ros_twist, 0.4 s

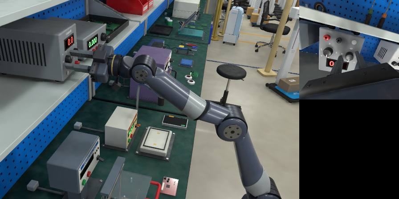R 767 98 1434, 100 9 0, -7 86 -50, 40. Camera 380 829 1778, 16 -85 -51, -97 -22 8

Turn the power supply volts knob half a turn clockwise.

twist: {linear: {x: 0.000, y: 0.000, z: 0.000}, angular: {x: 0.00, y: 0.00, z: 0.02}}
gripper: {position: 0.036}
